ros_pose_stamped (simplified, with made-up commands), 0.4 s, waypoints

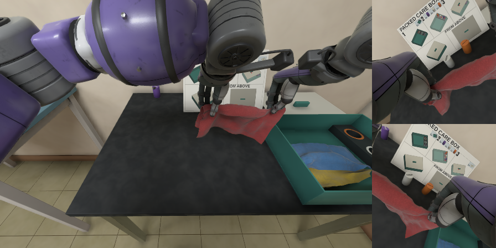R 500 -244 222, 0 0 -100, 100 0 0, 0, tips 15 40 123, 20 53 125, 4 51 124, -12 48 122. L 499 -73 220, 0 0 -100, -100 -1 0, 0, tips 15 -35 125, 19 -49 125, 3 -49 126, -13 -48 121. Base. Head 0 42. Camera 190 0 443, 74 0 -67, 0 -100 0
right_pose: {position: {x: 0.5000, y: -0.2441, z: 0.2220}, orientation: {x: 0.707, y: 0.707, z: 0.002, w: 0.001}}
right_gripper: {position: 0.0000}
right_thumb: {thumb_x: 0.0151, thumb_y: 0.0399, thumb_z: 0.1230}
right_index: {index_x: 0.0203, index_y: 0.0528, index_z: 0.1247}
right_middle: {middle_x: 0.0041, middle_y: 0.0513, middle_z: 0.1241}
right_ring: {ring_x: -0.0121, ring_y: 0.0482, ring_z: 0.1218}
left_pose: {position: {x: 0.4985, y: -0.0734, z: 0.2197}, orientation: {x: 0.709, y: -0.705, z: 0.000, w: 0.001}}
left_gripper: {position: 0.0000}
left_thumb: {thumb_x: 0.0145, thumb_y: -0.0347, thumb_z: 0.1255}
left_index: {index_x: 0.0193, index_y: -0.0488, index_z: 0.1250}
left_middle: {middle_x: 0.0029, middle_y: -0.0491, middle_z: 0.1262}
left_ring: {ring_x: -0.0128, ring_y: -0.0475, ring_z: 0.1212}
base: {forward: 0.0000, left: 0.0000, turn_left: 0.000}
head: {pan: 0.001, tilt: 0.739}

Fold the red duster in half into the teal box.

right_pose: {position: {x: 0.5004, y: -0.2446, z: 0.2342}, orientation: {x: 0.707, y: 0.707, z: 0.001, w: 0.001}}
right_thumb: {thumb_x: 0.0174, thumb_y: 0.0546, thumb_z: 0.1171}
right_index: {index_x: 0.0199, index_y: 0.0440, index_z: 0.1212}
right_middle: {middle_x: 0.0047, middle_y: 0.0496, middle_z: 0.1227}
right_ring: {ring_x: -0.0121, ring_y: 0.0486, ring_z: 0.1218}
left_pose: {position: {x: 0.4990, y: -0.0735, z: 0.2322}, orientation: {x: 0.709, y: -0.705, z: 0.000, w: 0.001}}
left_thumb: {thumb_x: 0.0171, thumb_y: -0.0584, thumb_z: 0.1173}
left_index: {index_x: 0.0194, index_y: -0.0375, index_z: 0.1204}
left_middle: {middle_x: 0.0044, middle_y: -0.0409, middle_z: 0.1221}
left_ring: {ring_x: -0.0128, ring_y: -0.0474, ring_z: 0.1212}
head: {pan: 0.001, tilt: 0.737}
